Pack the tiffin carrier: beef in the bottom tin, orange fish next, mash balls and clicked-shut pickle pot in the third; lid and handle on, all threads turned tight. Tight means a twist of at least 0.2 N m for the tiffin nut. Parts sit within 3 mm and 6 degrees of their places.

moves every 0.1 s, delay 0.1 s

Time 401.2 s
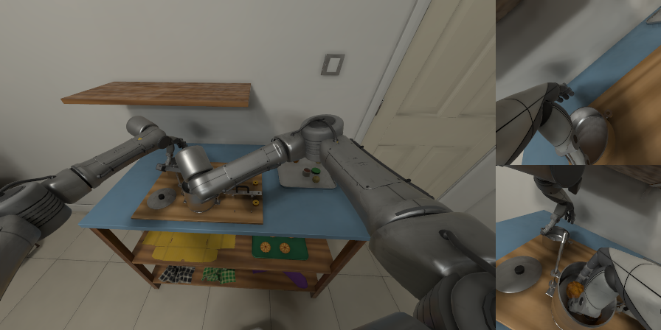C538 R449612360475597497503503600017t514525634i517570636m507547572r489545564e549551346 L415614409501600500484500401104t507531620i525367621m507366621r489366617e386569299 E486538

Rt498508499e500557491
Rt498508499e495557487
Rt498508499e493551486
Rt498508498e494532490
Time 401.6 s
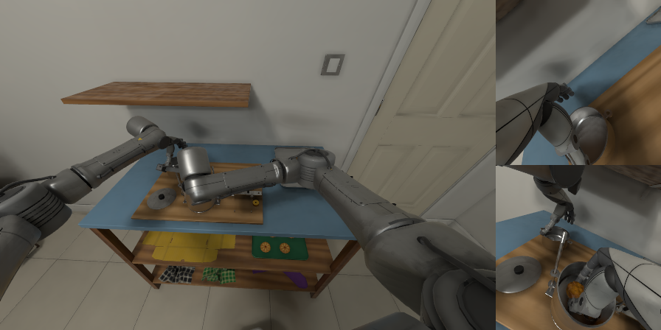C538 R449612360476597498503503600017t514525634i517570636m507547572r489545564e549574343 L415614409501600500484500401104t507531620i525367621m507366621r489366617e386569300 E486538

Rt498508498
Rt498508498
Rt498508498
Rt498508499
Rt499505499i501495499
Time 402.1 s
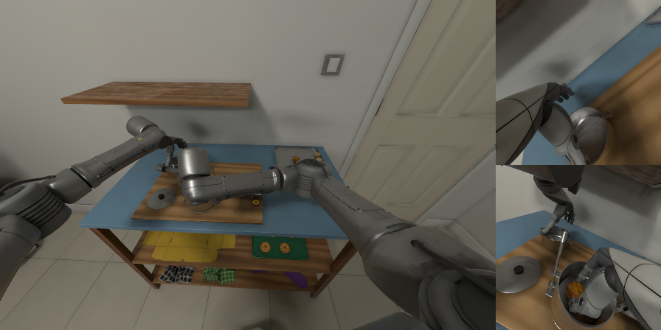C538 R449612360476597498503503600017t514525634i517570636m507547572r489545564e547582340 L415614409501600500484500401104t507531620i525367621m507366621r489366617e386569300 E486538

R501498499t500501500i500499500
R501494499t500499500i500501500
R501485499
R501475499t500499500i500501500
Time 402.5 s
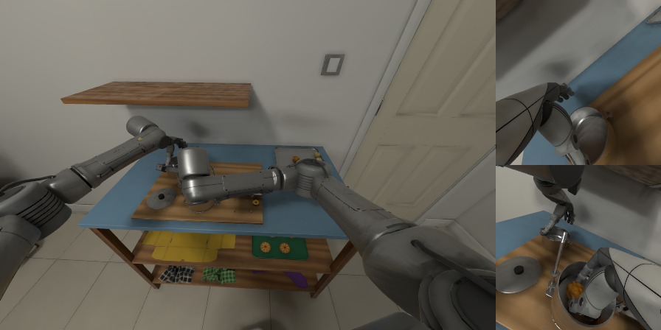C538 R449611360476597498503503600019t514524634i517571636m507547572r489545564e547582340 L415614409501600500485500401104t507531620i525367621m507366621r489366617e386569300 E486538

R501465499500499500500t500499500i500501500
R504460500500497498500t500496500i500506500m500500502r500500502
R510460501500493496500t499493500i500510500r500499504
R520463501501488493500t499491500i500512500m500500502r500499505e516470508
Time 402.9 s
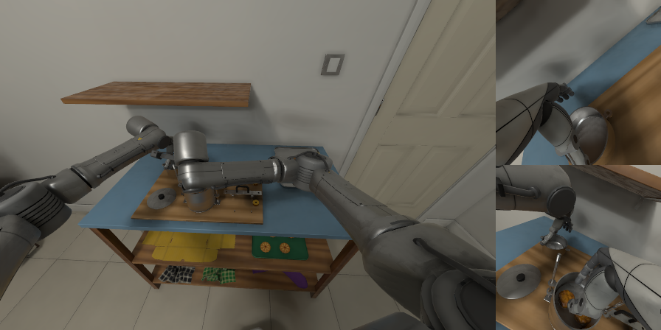C538 R449601360476597498502503600020t514523634i517572636m507547572r489545564e546575342 L415614409501600500484500401104t507531620i525367621m507366621r489366617e386569300 E486538

R532469498502483490500t498491500i499512500m500500506r500499505e528471507
R541477497502480489500t499494500e537477504
R546490500502481489500t500498500m500500505e545487500
R549501509502483490500t500501500r500500501e550491497
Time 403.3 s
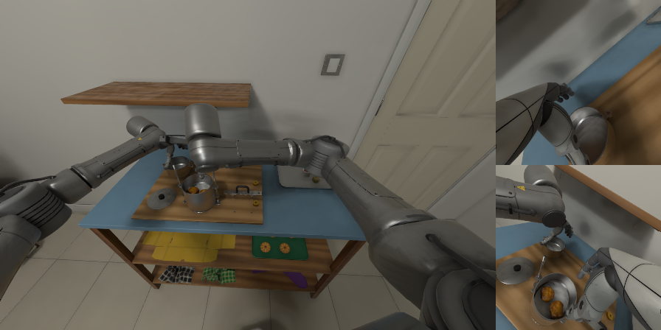C538 R461587360489599497480501598039t512512634i516587636m507547578r490544570e557565345 L415614409501600500484500401104t507531620i525367621m507366621r489366617e386569300 E486538

R553512522503484491500
R554517533503485493500
R554520539503487494500
R554521541503489494500
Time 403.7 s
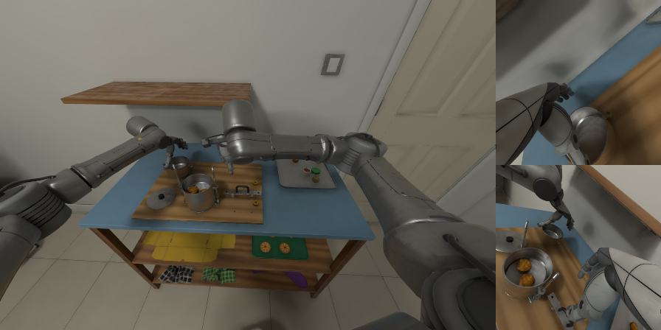C538 R483590368503600500458501591038t512513634i516588636m507547580r489544571e579563342 L415614409501600500484500401104t507531620i525367621m507366621r489366617e386569300 E486538

R552521542504490495500
R552521543504490495500
R552521542504490496500e533499483
R553520541504490496500
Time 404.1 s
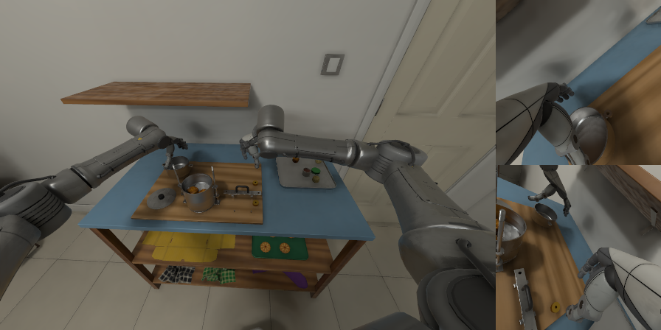C538 R505599386510599505444501583038t512513634i516588636m507547580r489544571e597564334 L415614409500600500484500401104t507531620i525367621m507366621r489366617e386569300 E486538

R553520540505490496500
R554520540505490496500
R554520539505490496500
R554520538505489495500
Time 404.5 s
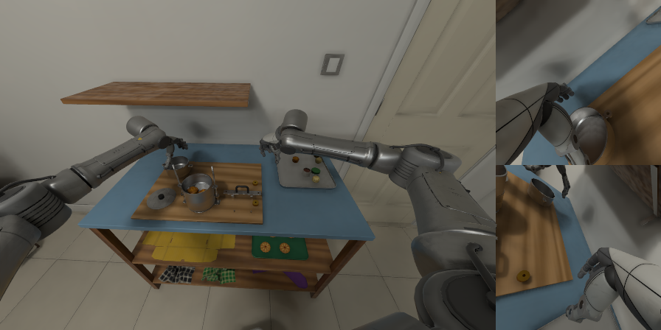C538 R527608404515598512433501574038t512513634i516588636m507547580r489544571e609563327 L415614409500600500484500401104t507531620i525367621m507366621r489366617e385569300 E486538

R554522538506488495500
R552521538506488496500
R549520536506489496500e498500501
R541516531506490497500
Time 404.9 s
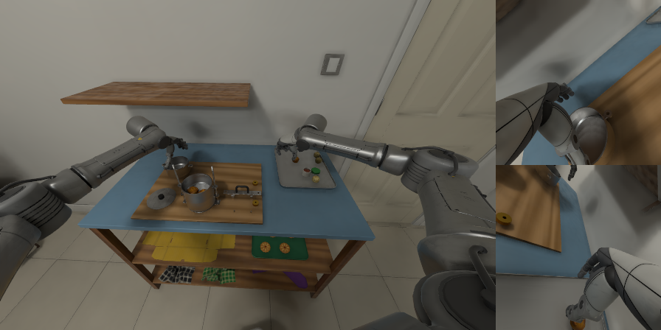C538 R550617421518596522421501562038t512513634i516588636m507547580r489544571e613564324 L415614409500600500485500401104t507531620i525367621m507366621r489366617e385569300 E486538

R529510522505493498500
R517505513503496498500
R507501505
hold
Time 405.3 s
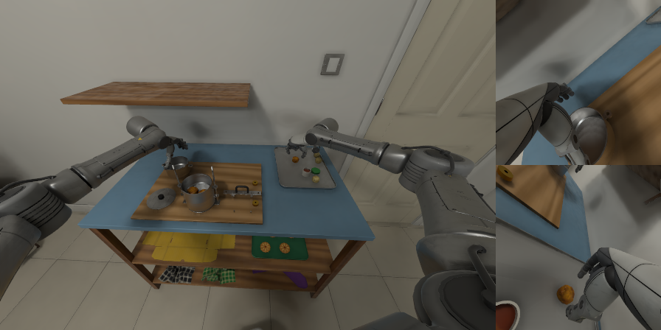C538 R563623431518594529415500553038t512513634i516588636m507547580r489544571e612564325 L415614409500600500484500401104t507531620i525367621m507366621r489366617e385569299 E486538

hold
hold
hold
R499498498
R498498498
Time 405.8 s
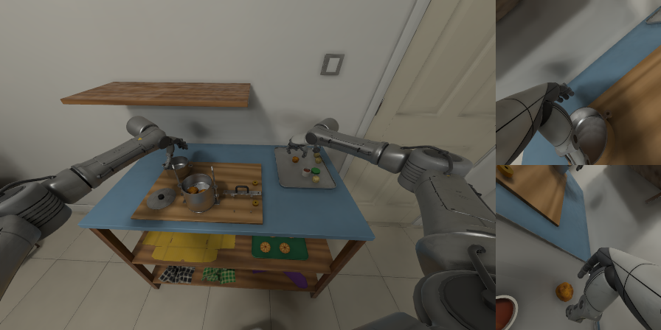C538 R564623432519594530415500553038t512513634i516588636m507547580r489544571e612564325 L415614409500600500484500401104t507531620i525367621m507366621r489366617e385569299 E486538

R498498498
hold
hold
R499505499t500498500
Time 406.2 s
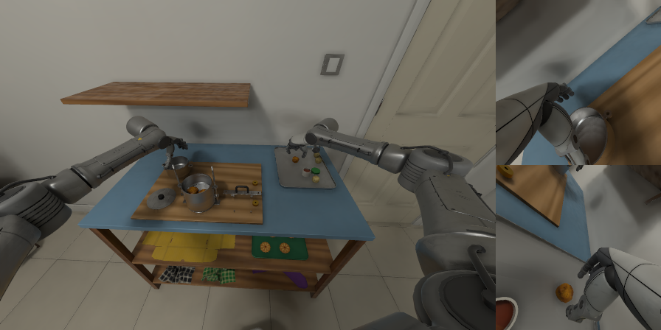C538 R563623432519594530415500553038t512513634i516588636m507547580r489544571e612564325 L415614409500600500484500401104t507531620i525367621m507366621r489366617e385569299 E486538

R498512498t500502500i500496500
R498517498500499500500
R499516498i500495500
R499510498t500502500i500495500
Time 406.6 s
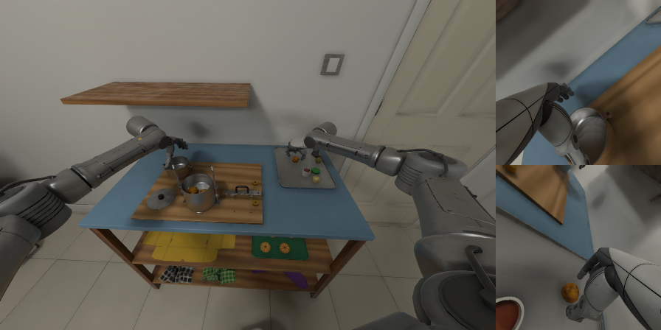C538 R563627432519594530415500552036t513514634i516586636m507547580r489544571e611566325 L415614409500600500484500401104t507531620i525367621m507366621r489366617e385569299 E486538

Rt500502500i500494500
Ri500494500
Rt500503500i500493500
Rt501504500i500493500
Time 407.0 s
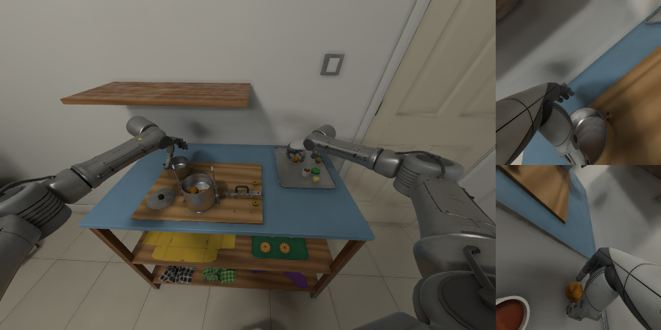C538 R563630432518594530415500552030t513516634i516579636m507547580r489544571e611568325 L415614409500600500484500401104t507531620i525367621m507366621r489366617e385569299 E486538

R500499499t501504500i500493500
Rt501505500i500493500
Rt501505500i500493500
Rt501506500i501493500
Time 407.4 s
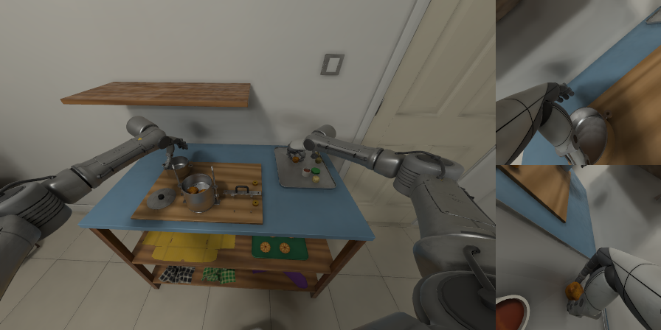C538 R563630432518594530415500552023t514520634i516571636m507547580r489544571e611568325 L415614409500600500485500401104t507531620i525367621m507366621r489366617e385569299 E486538

Rt500502499i500496499
Rt500506499i501493498m500500498r500500499
Rt501507498i501493497m500500496r500500497
R499497499t501509499i501493498
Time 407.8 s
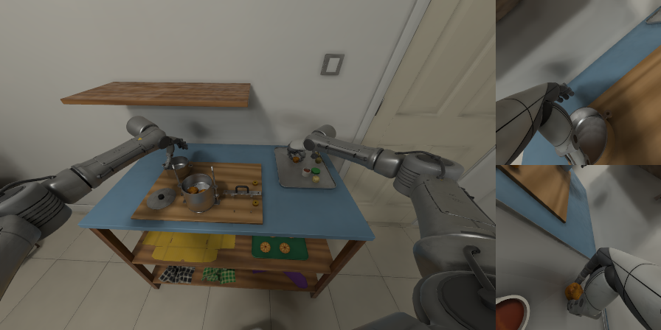C538 R563630432518594530415500552020t514522634i516568636m507547580r489544571e611568325 L415614409500600500484500401104t507531620i525367621m507366621r489366617e385569299 E486538

R499495499t501509499m500500497r500500497
R499488498t501508499m500500497r500500497
R499480498
R498474497t501507499i501492498m500500497r500501497
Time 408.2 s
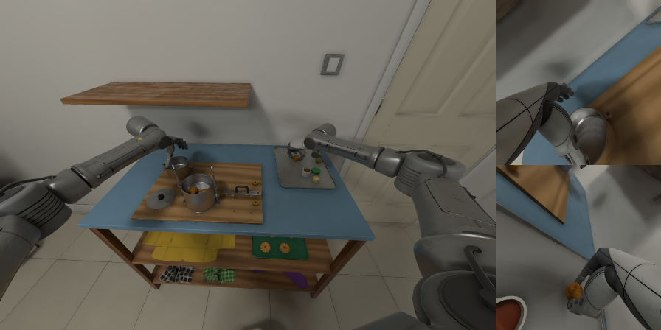C538 R563627432518594530415500552018t514523634i517568636m507547575r490544566e611567325 L415614409500600500484500401104t507531620i525367621m507366621r489366617e385569299 E486538

R494474495
R483480490501500499500
R471485483
R456489476500499498500
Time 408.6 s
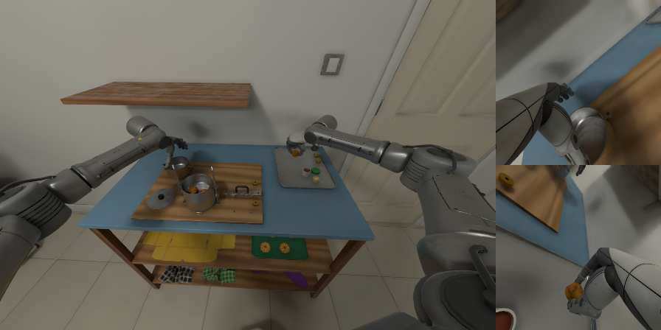C538 R559619429519593531415500552018t514523634i517567636m507547573r489545564e612563325 L415614409500600500484500401104t507531620i525367621m507366621r489366617e385569299 E486538

R445489471500498498500e491501506
R440487469501498498500e486502510
R440484468501499498500e483501512
R440483466501499498500
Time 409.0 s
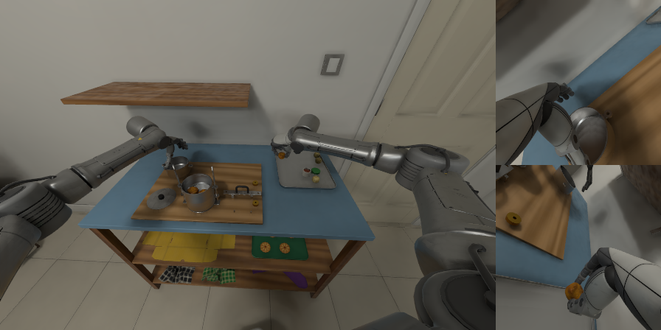C538 R537614418521592532414502551018t514523634i517567636m507547573r489545564e611563326 L415614409500600500484500401104t507531620i525367621m507366621r489366617e385569299 E486538

R441483465500498498500
R442485464500498498500
R441485465500499498500
R440486466500499498500
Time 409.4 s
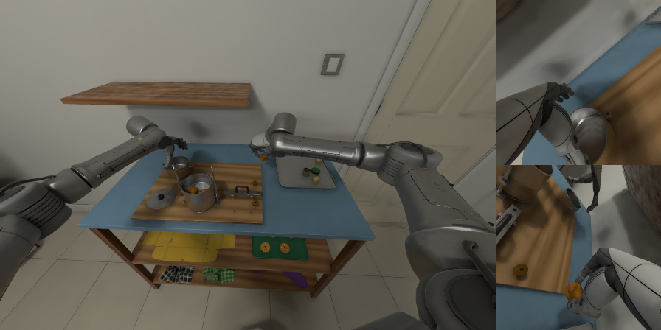C538 R513607404523591533413504549018t514523634i517567636m507547573r489545564e602564332 L415614409500600500484500401104t507531620i525367621m507366621r489366617e386569300 E486538

R438485469
R437484472500499499500
R437482475501499499500e446495518
R438482476501499499500e442491516
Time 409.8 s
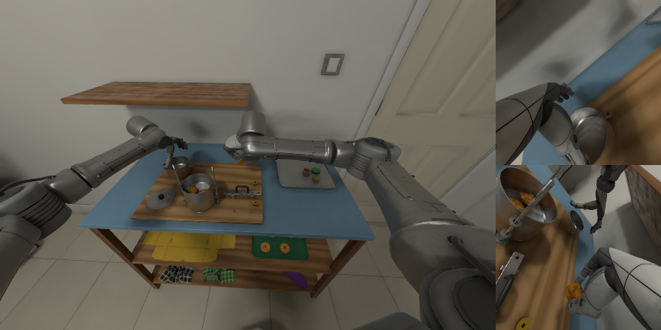C538 R490602393525591534413506548018t514523634i517567636m507547573r489545564e584565340 L415614409500600500485500401104t507531620i525367621m507366621r489366617e386569300 E486538

R438481475501499499500
R442483473500499499500
R448485470500499499500
R462489467501499499500
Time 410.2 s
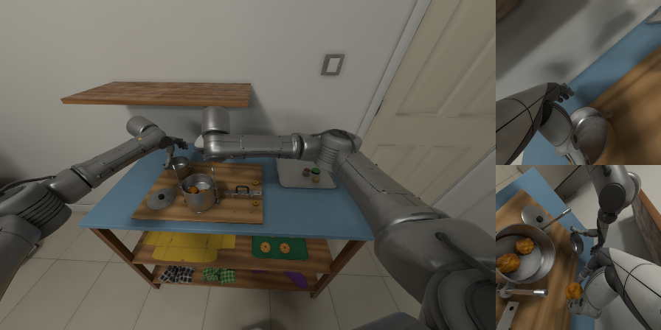C538 R465595383526590535412507547018t514523634i517567636m507547573r489545564e561561345 L415614409501600500485500401104t507531620i525367621m507366621r489366617e386569299 E486538

R477495465
R492504466501499499500
R500511469
R504519479500499499500e501509499
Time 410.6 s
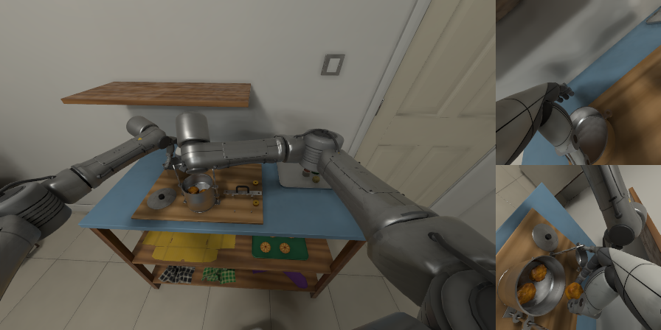C538 R454593370527589536412508547018t514523634i517567636m507547573r489545564e550560346 L415614409501600500484500401104t507531620i525367621m507366621r489366617e386569300 E486538

R503524490e502513498
R503530497e502518497
R501531499
R501529499
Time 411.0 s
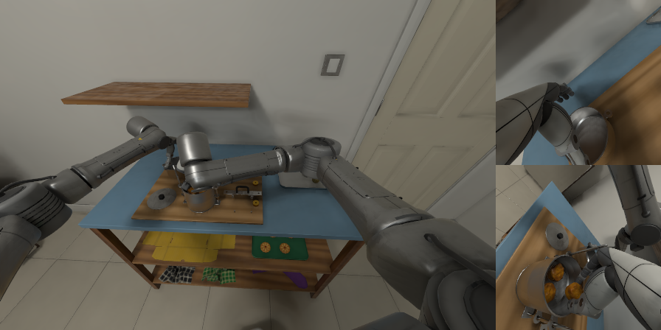C538 R455605364528589536412509546018t514523634i517567636m507547573r489545564e550566345 L415614409501600500484500401104t507531620i525367621m507366621r489366617e386569300 E486538

R501522499
R501513498
hold
hold
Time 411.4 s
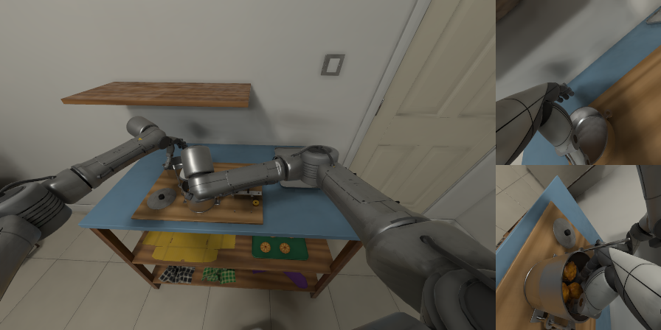C538 R455613364528589536412509546018t514523634i517567636m507547573r489545564e551572343 L415614409501600500484500401104t507531620i525367621m507366621r489366617e386569299 E486538

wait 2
R501499500
R502499500
R503499500
hold
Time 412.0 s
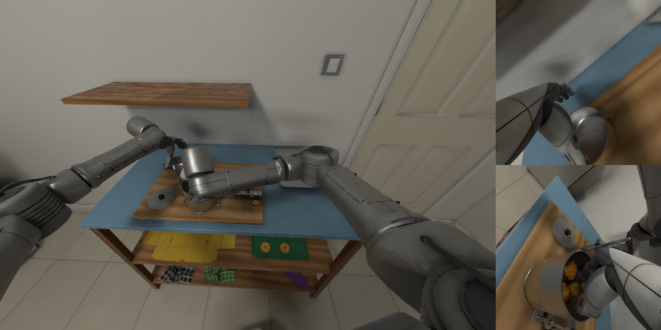C538 R455613365528589536412509546018t514523634i517567636m507547573r489545564e551572343 L415614409501600500484500401104t507531620i525367621m507366621r489366617e386569300 E486538

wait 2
Rt500504499i500496499
R501496499t500499500i500499500
R501489499i500501500
R501480499
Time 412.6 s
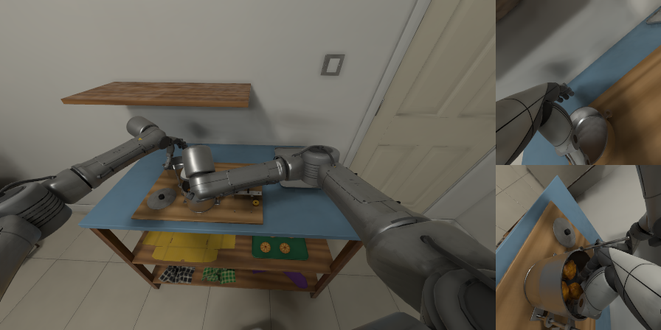C538 R455613365528589536412509546020t514522634i516568636m507547573r489545564e551572344 L415614409501600500484500401104t507531620i525367621m507366621r489366617e386569300 E486538

R500469499t500499500i500501500
R500463500500501500500i500503500m500500501r500500501
R499466504499503500500t499496500i499509500m500499503r500499504
R497473511499506501500t499494500i500513500m500500506r500499505
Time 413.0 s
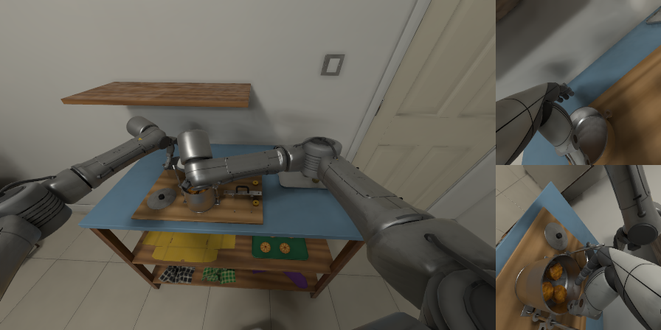C538 R455600365528589536412509546022t514521634i517570636m507547573r489545564e551566345 L415614409501600500484500401104t507531620i525367621m507366621r489366617e386569300 E486538

R497480522498509502500t499491500i500513500r500499505e492487501
R501485531498510503500t499494500i500509500e497490501
R511492534498510503500t500498500m500500502r500500502e505495501
R524499532498510503500t500501500
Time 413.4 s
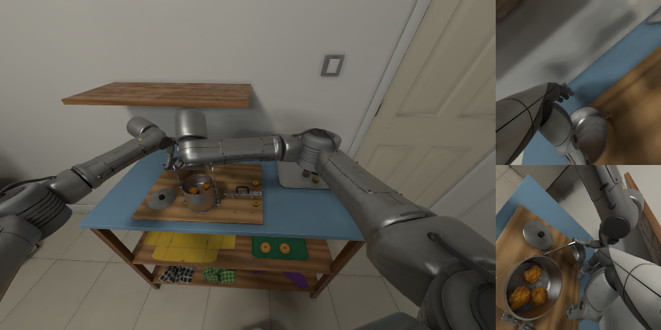C538 R455593375530591529418508557037t512513634i516584636m507547579r490543570e548560346 L415615409501600500484500401104t507531620i525367621m507366621r489366617e386569300 E486538

R542505529499511504500t501502500
R555511524499511504500t501503500
R563514520499510503500
R565515517499510503500e554511491
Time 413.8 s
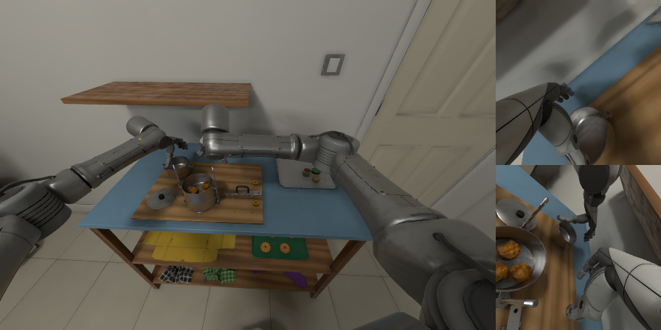C538 R472596386529593523427506569035t513515634i516585636m507547580r490544571e560562345 L415614409501600500484500401104t507531620i525367621m507366621r489366617e386569299 E486538

R566516515499510503500e556510487
R567516514498510503500e554509484
R567515515498511503500e550507482
R566514518499512503500
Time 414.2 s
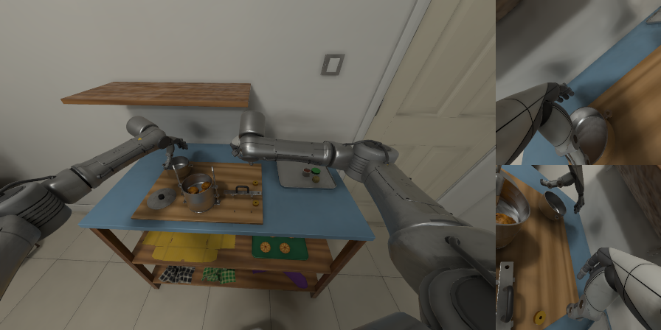C538 R500603392527595517438504578034t513516634i516585636m507547580r490544571e584567340 L415614409501600500484500401104t507531620i525367621m507366621r489366617e386569299 E486538

R564512522499513504500
R564512525499514505500
R563511527500515505500
R562511527500515505500e526501483
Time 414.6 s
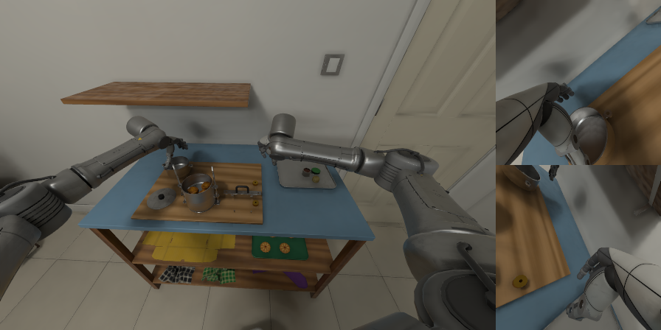C538 R526609402523597510453502588034t513516634i516585636m507547580r490544571e602568331 L415614409500600500484500401104t507531620i525367621m507366621r489366617e386569300 E486538

R562511526500512504500e524497484
R563512524500509502500
R563512522501505501500
R563512522
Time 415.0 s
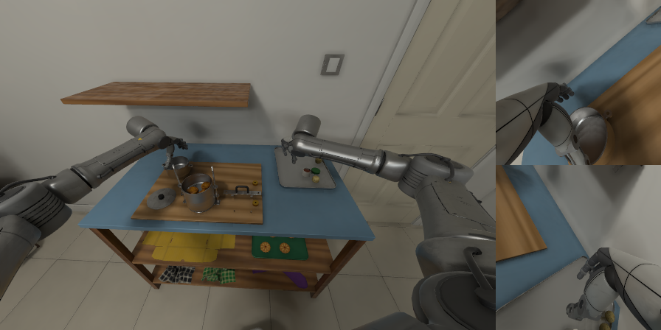C538 R552614413520598506468501595034t513516634i516585636m507547580r490544571e613568323 L415614409500600500484500401104t507531620i525367621m507366621r489366617e385569300 E486538

R564511524
R563510525
R558509523
R552508520e500496501
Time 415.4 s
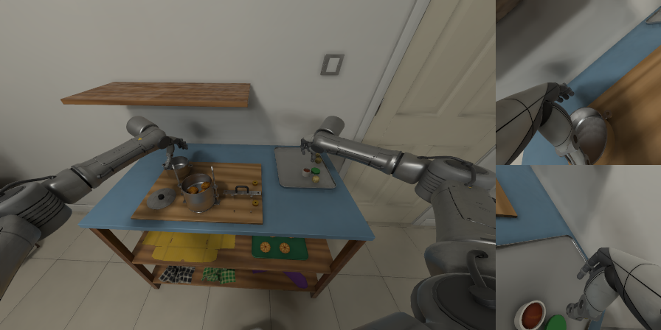C538 R579619423519598506469500595034t513516634i516585636m507547580r490544571e619567318 L415614409500600500484500401104t507531620i525367621m507366621r489366617e385569300 E486538

R538506515e497498503
R525503509
R511500504
hold
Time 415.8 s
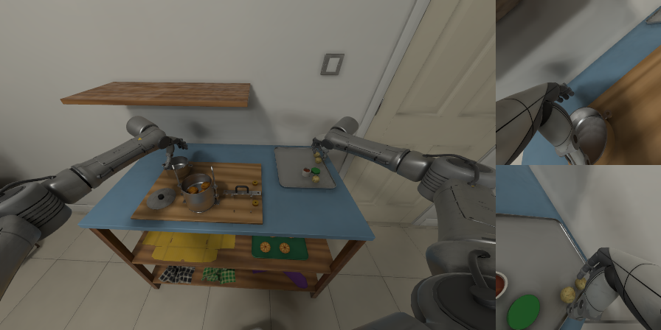C538 R593622429519598506468500595034t513516634i516585636m507547580r490544571e620565317 L415614409500600500485500401104t507531620i525367621m507366621r489366617e385569299 E486538

hold
R498499498
hold
hold
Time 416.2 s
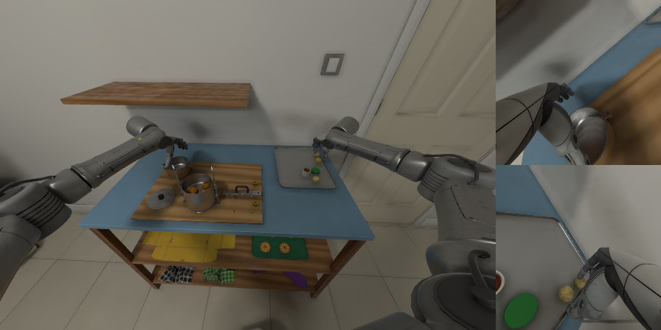C538 R594622429519598507469500595034t513516634i516585636m507547580r490544571e620565318 L415614409500600500485500401104t507531620i525367621m507366621r489366617e385569299 E486538

hold
hold
R498498498
R497498498
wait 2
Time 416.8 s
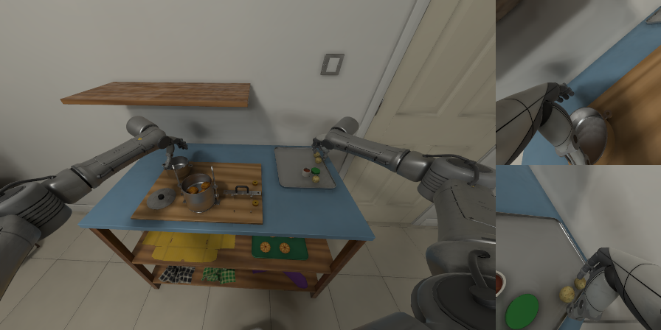C538 R593622429519598507469500595034t513516634i516585636m507547580r490544571e620565317 L415614409500600500484500401104t507531620i525367621m507366621r489366617e385569299 E486538

hold
R499505499t500501500i500496500 L499508498t500499504i500504503m500503503r500502502
R499512498t501503500i500494500 L499517498501499501500t500496505i500506504m500506504r500505504e504508501
R499517498 L499523499t500495504i500506504m500506504e505510501
R500516499t501504500i500493500 L499520499t501495502i500505504m500506504r500505504
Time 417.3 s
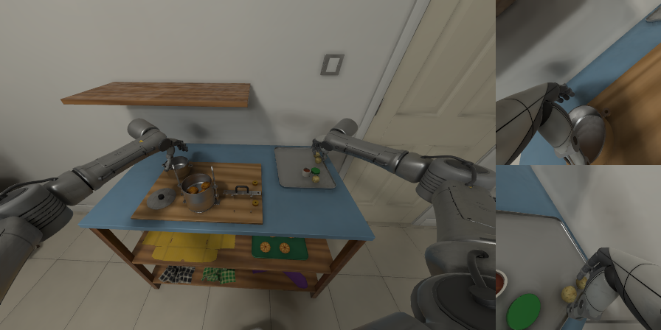C538 R593624429519598507469500595033t513516634i516583636m507547580r490544571e620567318 L415616409500600500485500401104t506531622i525369622m507367622r489367618e385571299 E486538

R500510499t501503500i500493500 L500513498i500504504m500505504r500504504
Rt501504500i500493500 Lt500499501i500504503m500504503r500504504
Rt501504500i500493499 Lt500504498i500506504m500505504r500505504
Rt501504500i500493499 Lt499507496i500507504m500505504r500507504
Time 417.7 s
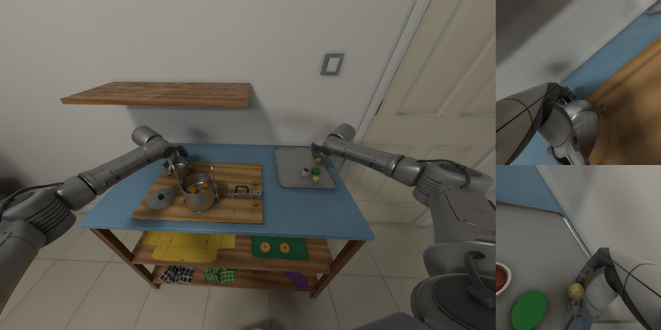C538 R593629429519598507469500595023t514521634i517574636m507547580r490544571e619569318 L415623409499600500485500401104t507524627i525375628m507375628r489374624e386573299 E486538

Rt501504500i500494500 Lm500505503r500507504
Rt501505500i500496500 Lt500503497i500506503m500506503r500506503
Rt500502500i500499500 Lt500501499i500505503m500506503r500505503
Rt500504499i500497498m500500498r500500498 Li500505503m500505503r499505503
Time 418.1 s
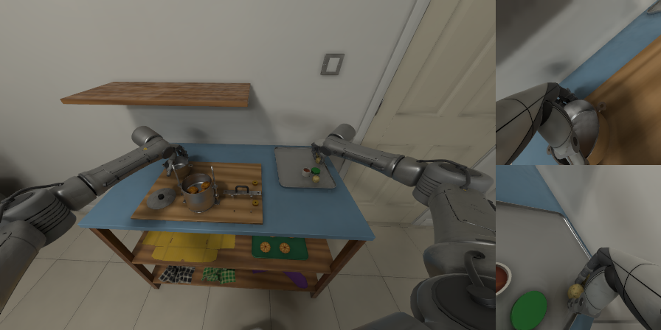C538 R593629429519598507469500595017t514525634i516568636m507547580r490544571e619569318 L415623409499600500485500401104t506531623i524383632m507382632r489382629e386573299 E486538

Rm500500497r500500497 Li500505502m500505502r499505502
Rt501506499i501494499m500500496r500500497 Li500501500m500505501r500506501
Rm500500497r500500497 Lm500505500r500505500
Rt500506499m500500497r500501498 Lm500505500r500505500
